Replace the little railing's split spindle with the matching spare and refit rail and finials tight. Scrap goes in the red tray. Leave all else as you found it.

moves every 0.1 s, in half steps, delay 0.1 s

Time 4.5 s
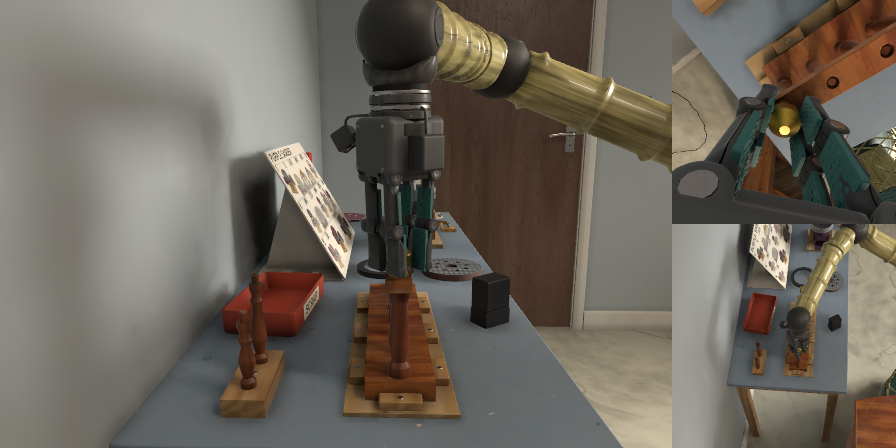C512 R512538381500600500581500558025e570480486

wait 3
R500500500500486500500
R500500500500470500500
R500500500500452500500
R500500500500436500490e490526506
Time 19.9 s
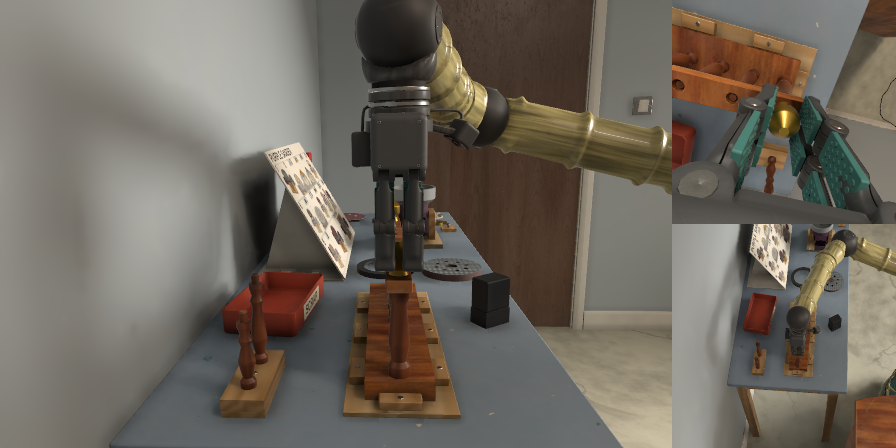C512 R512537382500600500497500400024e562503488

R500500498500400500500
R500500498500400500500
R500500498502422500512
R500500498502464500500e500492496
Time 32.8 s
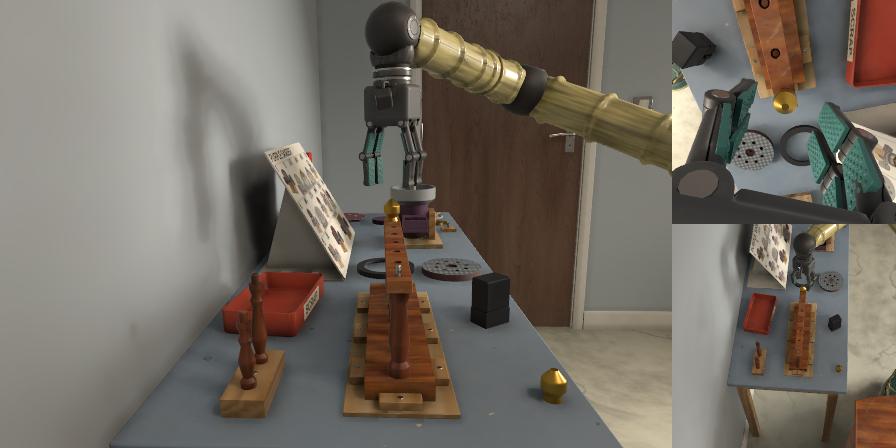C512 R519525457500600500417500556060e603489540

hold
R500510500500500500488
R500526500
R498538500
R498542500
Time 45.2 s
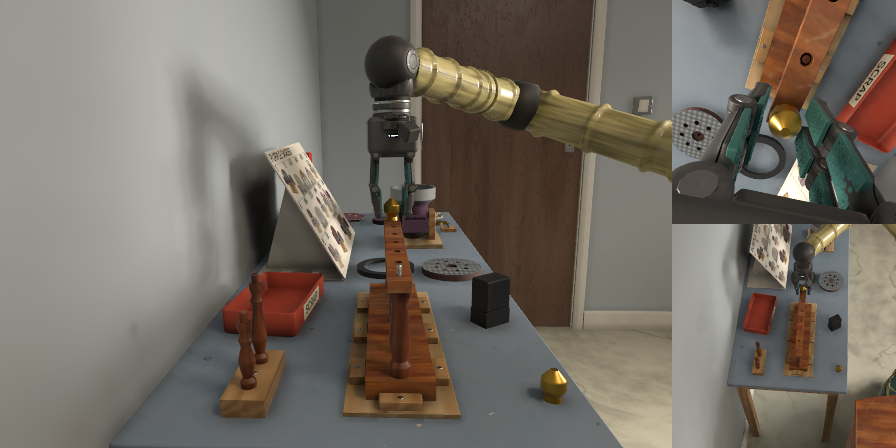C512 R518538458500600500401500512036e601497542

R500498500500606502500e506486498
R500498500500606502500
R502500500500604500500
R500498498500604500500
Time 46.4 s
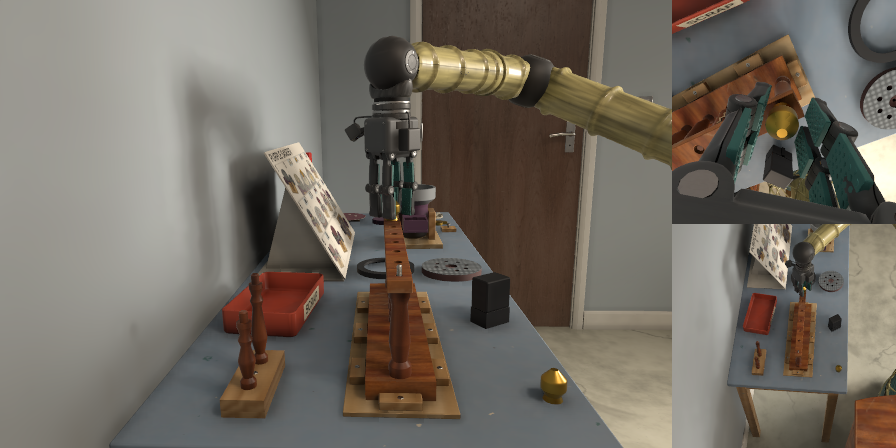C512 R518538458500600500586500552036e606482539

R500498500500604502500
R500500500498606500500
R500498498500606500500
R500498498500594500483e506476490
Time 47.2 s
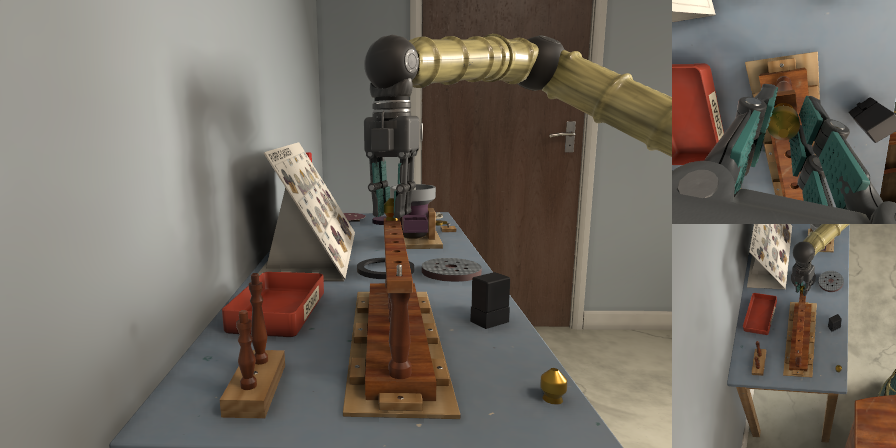C512 R518537458500600500587500451025e609474536

R500500500500500500492
hold
hold
R500500500500456500500
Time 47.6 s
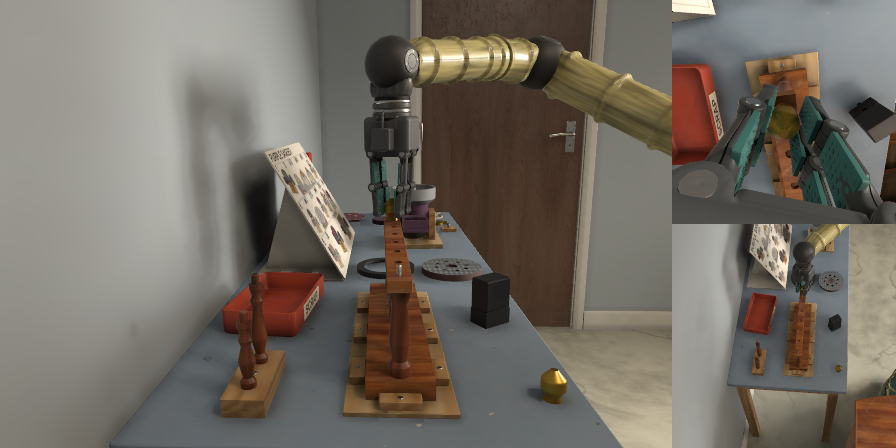C512 R518537458500600500587500451025e609474536

R500500500500412500500e491528512
R502500500500396500500
R502500500500394500500
R502500500500394500500
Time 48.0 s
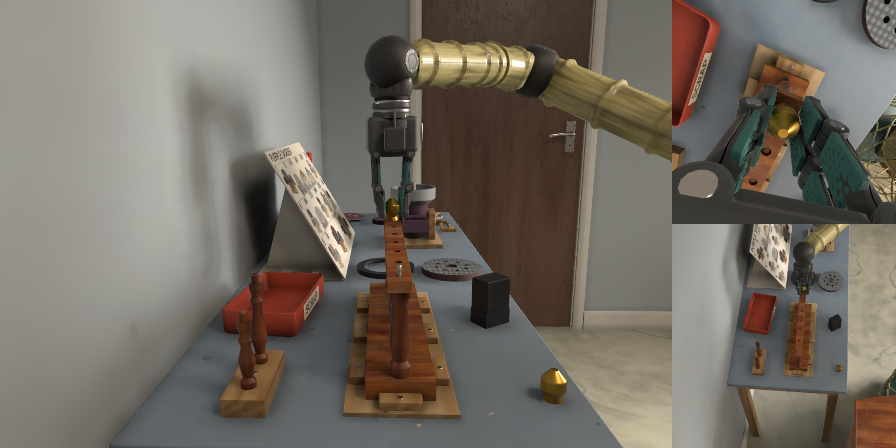C512 R518537458500600500599500511025e608479538

R502500498500396500500e490530510
R502500500500396500500
R502500500500396498500
R502500500502394498500
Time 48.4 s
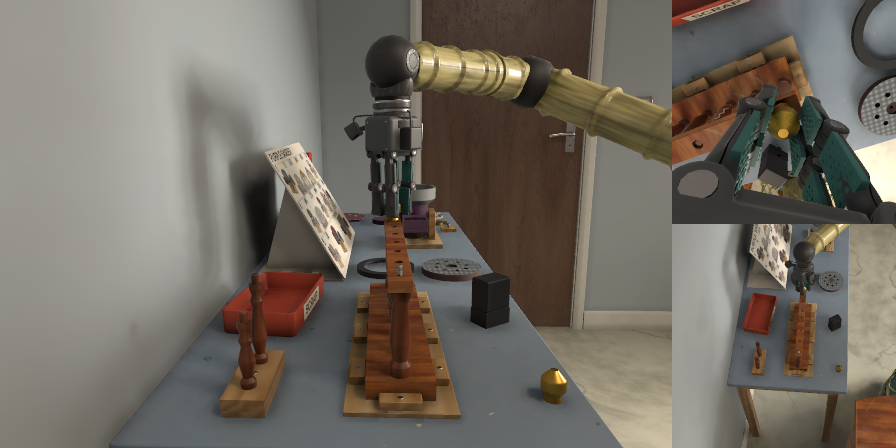C512 R518537458500600499562501578025e606484540

R502500500502394500500e490528506
R502500500500394500500
R500500500500396498500
R500500500500396498500
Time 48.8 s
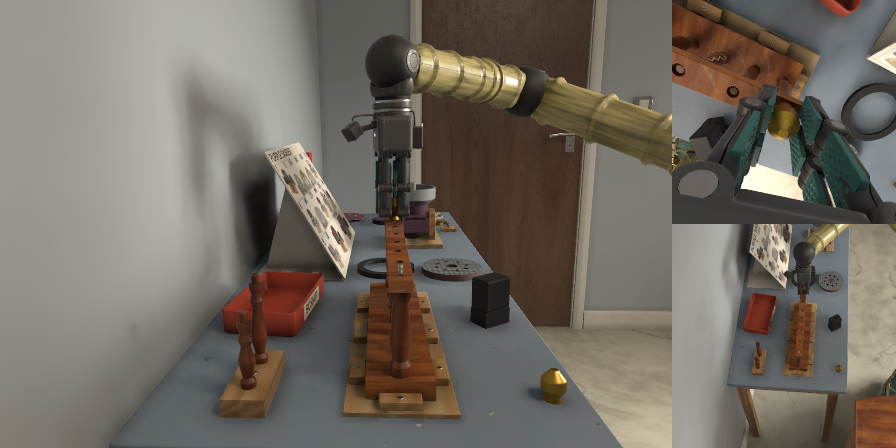C512 R518537458500600500477500597025e603490541

R502500500500394500500
R502500502500394500500e494524506
R502500502500394500500
R502500502500396500500
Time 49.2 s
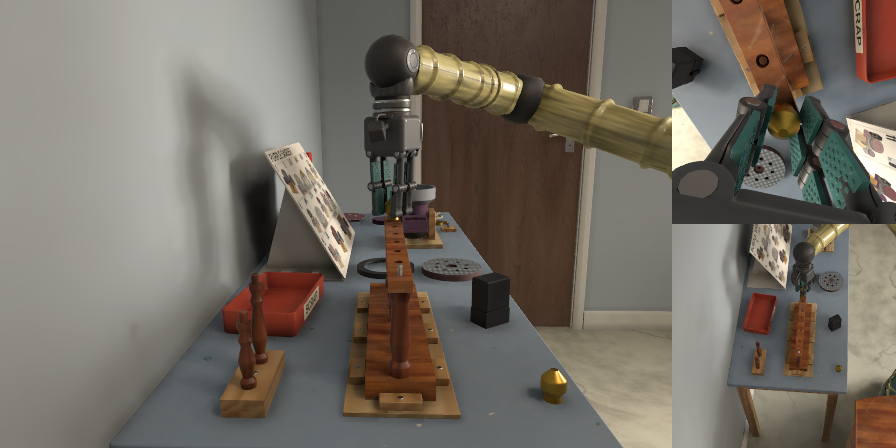C512 R518537458500600500420500560025e602493542

R502500502502396500500e494522504
R502500502502396500500
R500500502500398500500
R500500502500400500500
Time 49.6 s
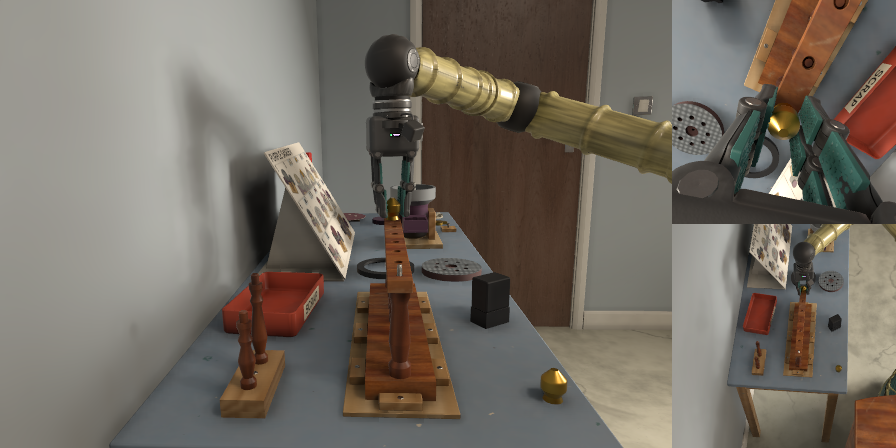C512 R518537458500600500401500485025e601498543

R500500502502398500500e494518502
R500500502502400500500
R500500502500400500500
R500500502500400500500e494520502
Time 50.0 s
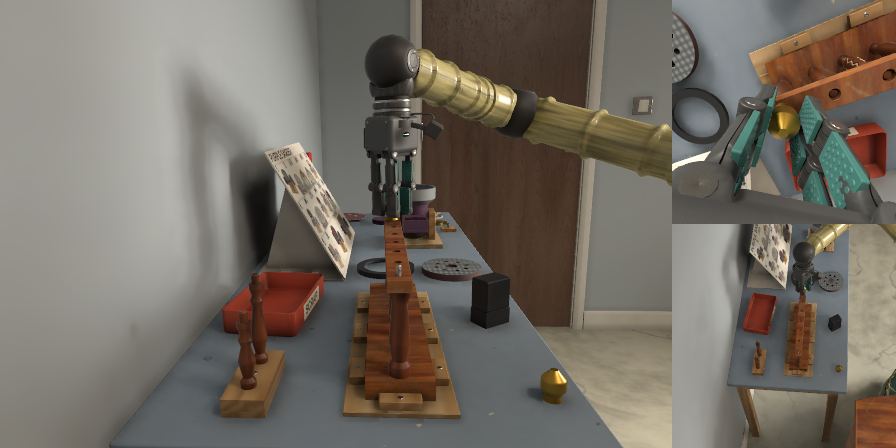C512 R518537458500600500439500421024e600501543

R500500502502400500500
R500500500502400500500
R500500500500400500500
R500500500500400500500e496516502
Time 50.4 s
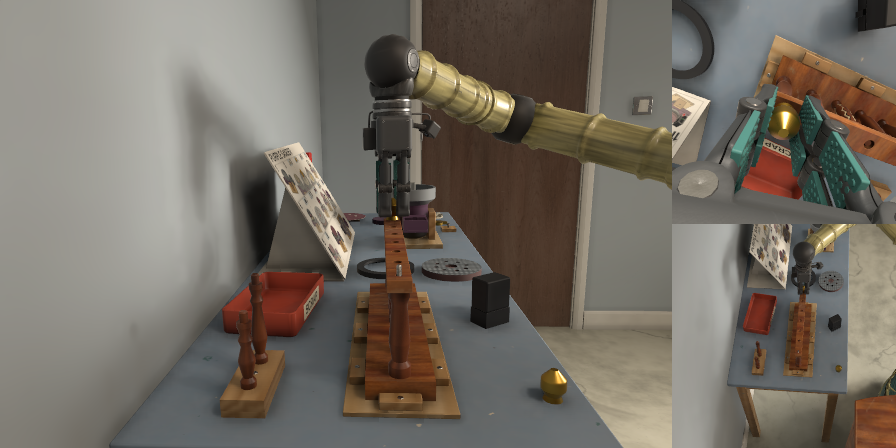C512 R519537458500600499520499402024e599505543

R500500500502410502511
R500500500500446502500
R500500498500494500500
R500498498500546500500
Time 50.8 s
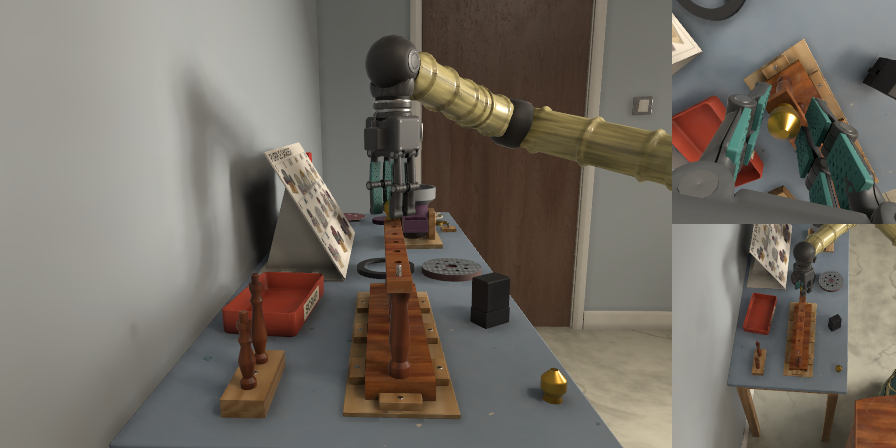C512 R518537458500600499558500419036e598507544

R500498498500582500500e502490498
R502498498500598500500
R500500500500600500500
R500498500500598500500e504488500
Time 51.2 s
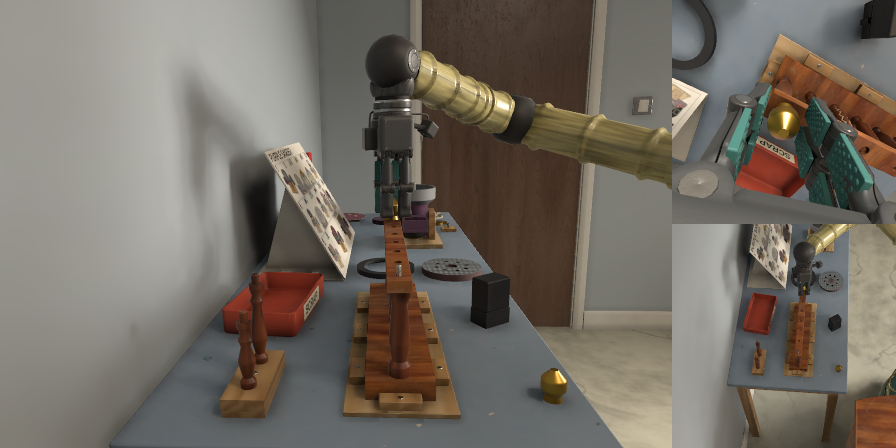C512 R518537458500600500501500400036e599505543

R500498498500600500500
R500500498500600500500
R500500500500602500500
R502498500500604500500e506488500
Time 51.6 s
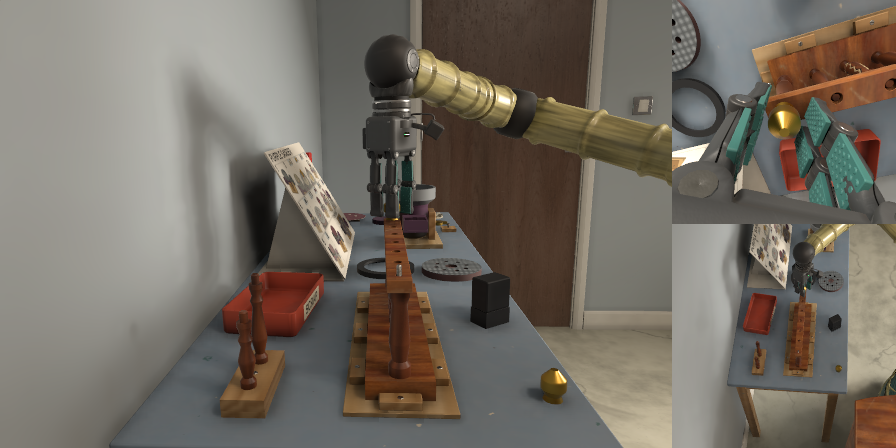C512 R518537458500600500432500427036e600501543

R500500500500606500500
R500500500500604500500
R500498498500604502500
R502498498500606502500e506486500
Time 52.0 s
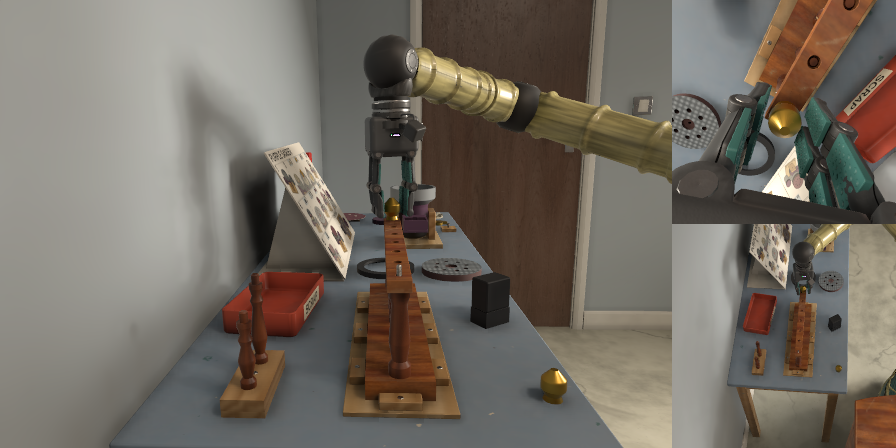C512 R518537458500600500400501497036e601498542

R500498498498604500500
R500502500498604500500
R500500500500604500500
R502496498500604500500e506482496
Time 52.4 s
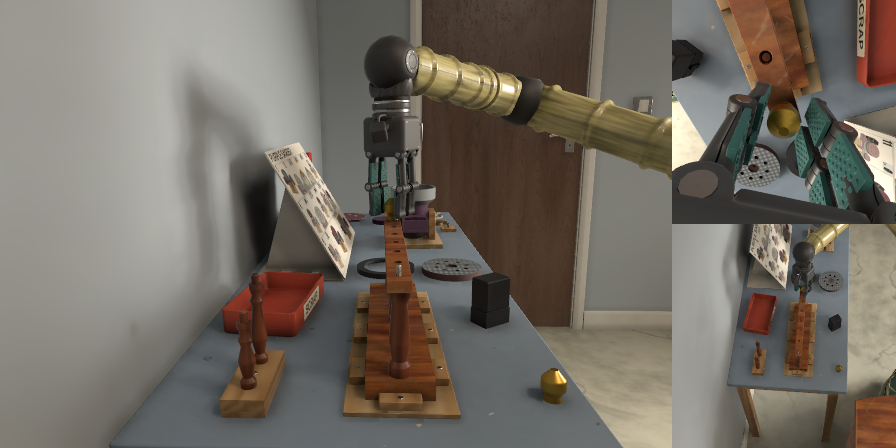C512 R518537458500600500429501570036e602494542

R500498498500604500500
R500500500500604500500
R500498500500604500500e506480496
R500498498500604500500
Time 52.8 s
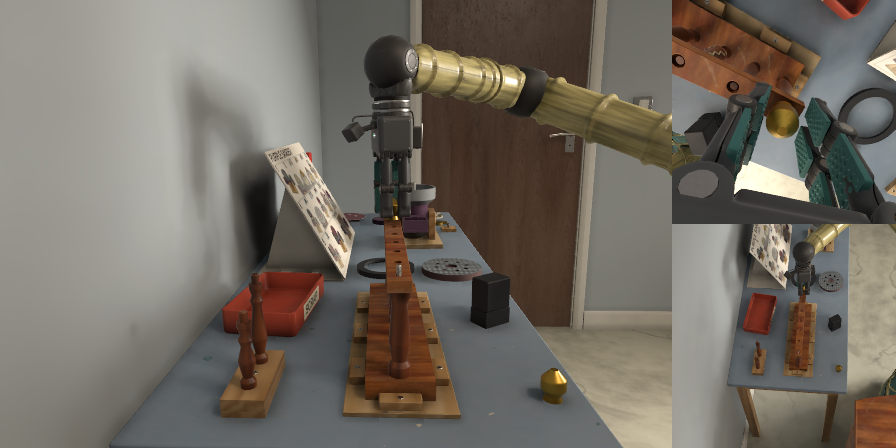C512 R518537458500600500500500600036e604489541

R500500498500604500500
R500500500500604500500e508480494
R502498500500604500500
R500498500500604500500
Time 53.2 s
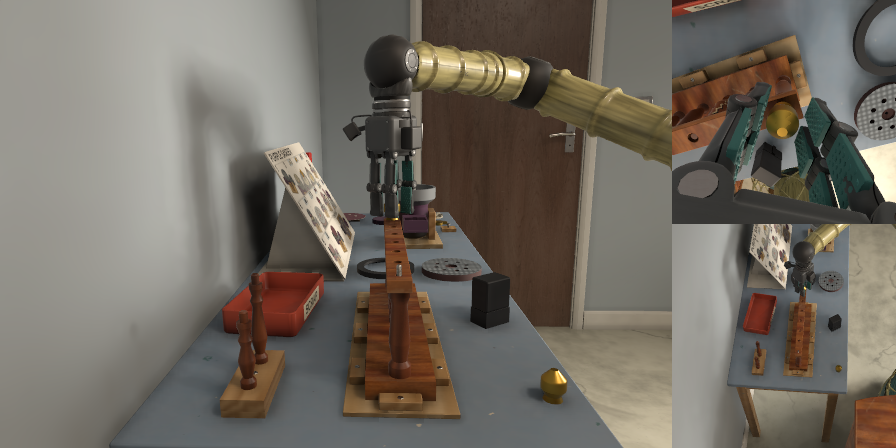C512 R518537458500600499578500563036e606483540

R500498498500604500500e506476492
R500498498500606502500
R500500500500604500500
R502498500500604500500e506476490
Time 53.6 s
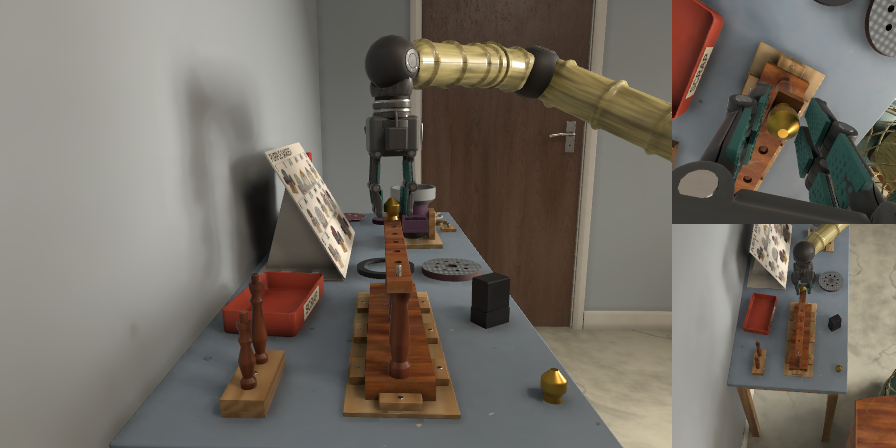C512 R518537458500600499600500498036e607479539

R500500498500584500482
R500500500500544500500
hold
hold
